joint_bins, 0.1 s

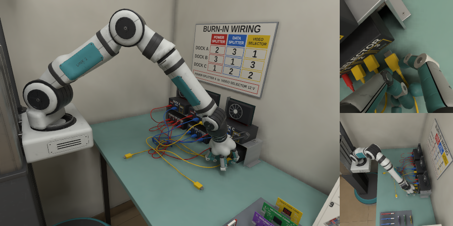R joints 36 45 94 -135 -23 -74, 649 -338 825, 49 -1 -87, -87 1 -49, 39, tips 0 28 100, 15 -2 145, 16 22 108, -16 22 108, -16 -2 145. Torso joints 633. Base. Camera 16 -758 1305, 56 75 -36, 81 -58 6

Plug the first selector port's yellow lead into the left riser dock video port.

127 130 124 122 124 134 62 128 128 128 128 128 128 128 128 128 128 128 128 128 128 128 128 128 128 128
